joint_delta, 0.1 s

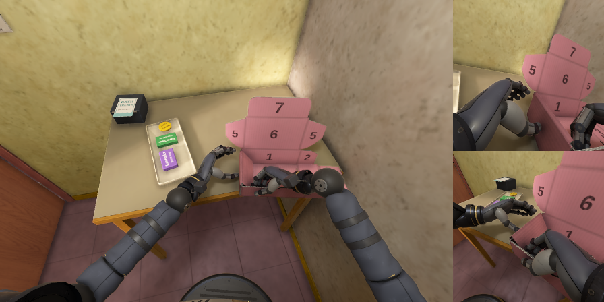R joints 4 25 -20 111 52 -64 14, 429 -75 843, -24 51 -82, 92 38 -3, 0, tips 17 41 124, 23 55 124, 5 52 125, -12 50 122, -28 51 109. L joints 3 19 -33 96 19 -5 55, 521 5 858, 35 -84 -42, -91 -20 -35, 69, tips 15 -7 124, 21 -91 125, 4 -91 125, -13 -91 122, -27 -91 109. Torso joints 738. Base. Head 3 52. Camera 124 4 1442, 61 4 -79, 6 -100 0

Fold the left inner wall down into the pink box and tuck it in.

R503499497496504498498500t501532482i497484493m500490494r500500500l500501500 L495471527505519433534511t506507501i500496500m500495500r500496500l499494497 B500500500
